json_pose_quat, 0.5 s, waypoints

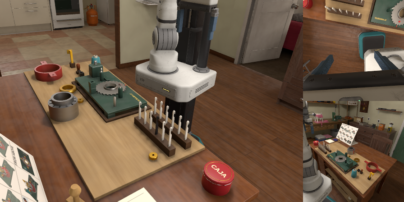R 304 303 323, 0 0 -100, 0 -100 0, 110. Camera 1035 734 527, -67 -55 -49, -65 75 5
{"arm": {"position": [0.304, 0.303, 0.323], "rotation": [0.000, 1.000, 0.000, 0.000], "gripper": 0.110}}

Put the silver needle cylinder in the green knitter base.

{"arm": {"position": [0.387, 0.230, 0.275], "rotation": [0.000, 1.000, 0.030, 0.003]}}
